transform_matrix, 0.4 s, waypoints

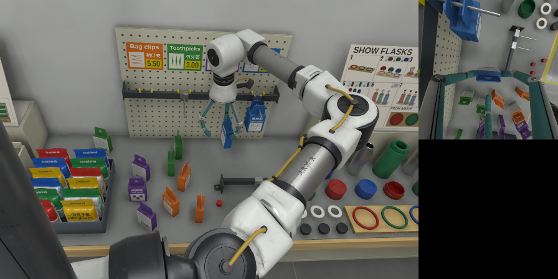R 558 -380 204, 1 -12 -99, -89 45 -6, 68, tips 0 -38 200, 31 20 200, -41 24 200. Base. Camera -147 -108 925, 66 -21 -72, -22 -97 9
matrix: -0.452 -0.892 0.009 0.558 -0.886 0.448 -0.117 -0.380 0.100 -0.061 -0.993 0.204; gripper: 0.068; thumb: 0.000 -0.038 0.200; index: 0.031 0.020 0.200; middle: -0.041 0.024 0.200
base: 0.000 0.000 0.000

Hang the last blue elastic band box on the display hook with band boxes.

matrix: 0.167 -0.984 0.068 0.509 -0.983 -0.172 -0.069 -0.408 0.079 -0.055 -0.995 0.244; gripper: 0.054; thumb: 0.000 -0.035 0.199; index: 0.028 0.016 0.200; middle: -0.041 0.023 0.200
